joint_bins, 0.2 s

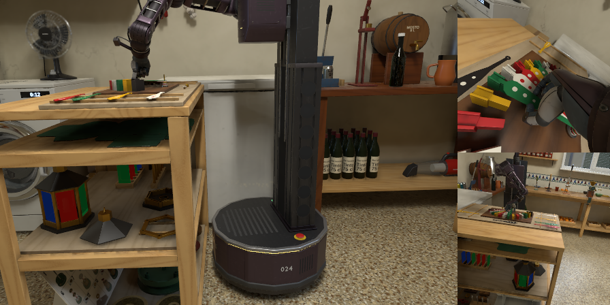R joints 102 -14 -142 67 105 -80 169, 535 3 874, 22 -1 -97, -6 -100 0, 13, tips 14 20 90, 15 55 91, 5 37 58, -8 35 51, -18 34 47. Torso joints 652. Base. Camera 394 1331 944, -15 -95 -27, -99 17 -2

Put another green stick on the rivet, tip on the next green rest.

128 128 128 128 128 128 128 45 128 125 128 128 131 128 128 128 128 128 128 128 128 128 128 128 128 128 128
